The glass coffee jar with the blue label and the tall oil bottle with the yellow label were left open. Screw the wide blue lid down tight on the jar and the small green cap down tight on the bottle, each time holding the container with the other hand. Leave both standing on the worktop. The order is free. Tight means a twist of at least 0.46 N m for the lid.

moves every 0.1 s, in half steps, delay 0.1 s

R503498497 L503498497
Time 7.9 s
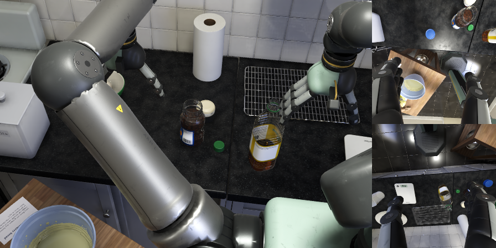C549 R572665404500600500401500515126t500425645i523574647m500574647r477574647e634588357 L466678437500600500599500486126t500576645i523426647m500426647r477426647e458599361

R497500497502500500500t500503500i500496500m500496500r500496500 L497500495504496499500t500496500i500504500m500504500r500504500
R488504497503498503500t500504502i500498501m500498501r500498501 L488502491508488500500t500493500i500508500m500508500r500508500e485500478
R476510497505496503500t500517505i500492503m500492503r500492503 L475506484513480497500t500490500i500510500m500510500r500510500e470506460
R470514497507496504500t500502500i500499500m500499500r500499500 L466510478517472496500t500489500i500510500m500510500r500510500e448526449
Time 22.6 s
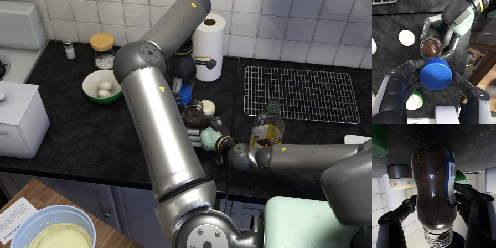C549 R509751474446528580417500444070t500459644i523544646m500547647r477546647e609690391 L500713474500600500479500402058t500542645i523474646m500466646r477472647e480630403

L503498497500460500500
L501498496500478500500
L503498497502490500500
hold
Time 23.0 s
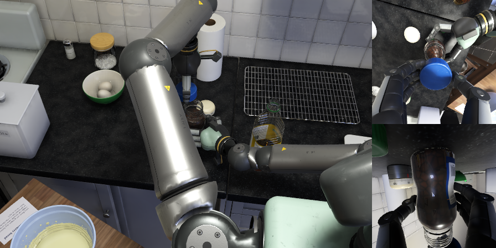C549 R508751474446528580417500444070t500459644i523544646m500547647r477546647e610690391 L501713475500600500502500400058t500542645i523474646m500466646r477472647e480630403

L501498494500500500500
hold
hold
L503498497
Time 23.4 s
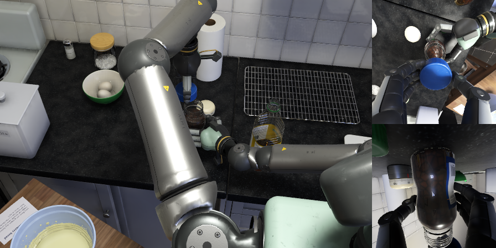C549 R509751474446528580417500444070t500459644i523544646m500547647r477546647e610690391 L501713474500600500502500400058t500542645i523474646m500466646r477472647e480630403

hold
hold
L503498495
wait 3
L515506497501500506500
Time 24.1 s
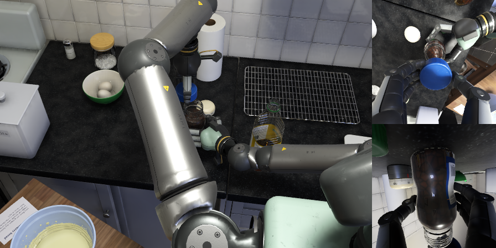C549 R509751474446528580417500444070t500459644i523544646m500547647r477546647e610690391 L501713474500600500502500400058t500542645i523474646m500466646r477472647e480630403

L527514498501500515500
L541524499499500520500e569504522
L543530500498500524500e583506523
L531532497500500518500e559514518
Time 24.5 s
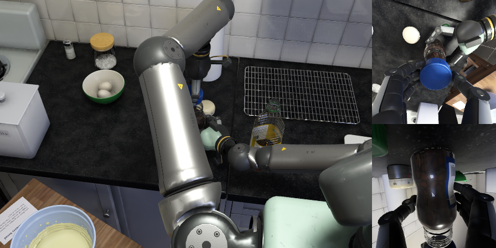C549 R509751474446528579417500444070t500459644i523544646m500547647r477546647e610690391 L508718475486599499502500400058t500542645i523474646m500466646r477472647e492631407

L515532495
L501524496501500502500
L499516496
L495508495
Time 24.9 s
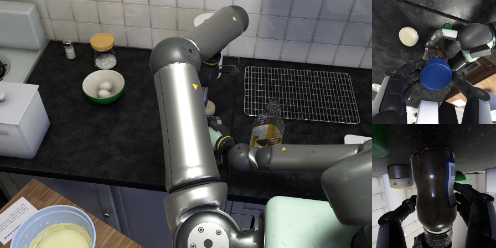C549 R509751474446528580417500444070t500459644i523544646m500547647r477546647e610690391 L509724475482598500502500400058t500542645i523474646m500466646r477472647e494633408

L491502496
L486498497
L486500497500500498500
L491502496500500490500
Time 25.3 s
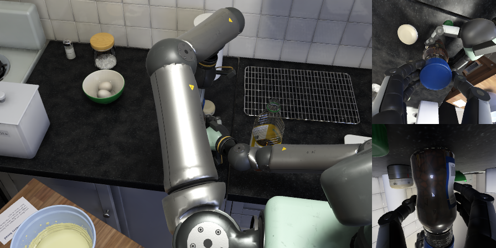C549 R508751474446528579417500444070t500459644i523544646m500547647r477546647e609690391 L507725475483599500502500400058t500542645i523474646m500466646r477473647e492634408

L491504494500500484500
L493510494501500480500
L497516495500500482500
L501520496501500486500
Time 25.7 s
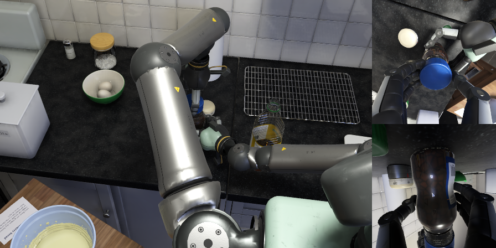C549 R508751473446528580417500444070t500459644i523544646m500547647r477546647e609690391 L506727475497600500502500400058t500542645i523474646m500466646r477473647e483636406

L505520497500500490500
L505512497
hold
hold
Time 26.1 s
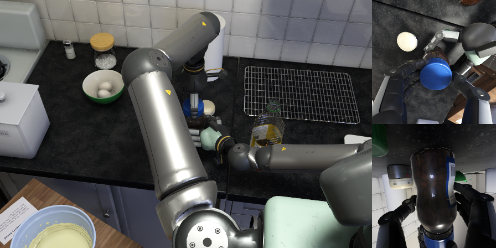C549 R509751474446528579417500444070t500459644i523544646m500547647r477546647e610690391 L506730475501600500502500400058t500542645i523474646m500466646r477473647e481638406

L503500495500542500500
L505502495500584500500
L505502495498600500500e517502506
L505500495498604500500
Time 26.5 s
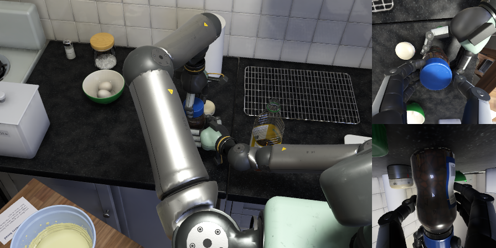C549 R509751474446528580417500444070t500459644i523544646m500547647r477546647e609690391 L507730475501600500453500411058t500542645i523474646m500466646r477473647e482636406

L505500495498602500500e515504506
L505500495500602500500e511510507
L503500495500602500500e509510506
L503500495498602500500
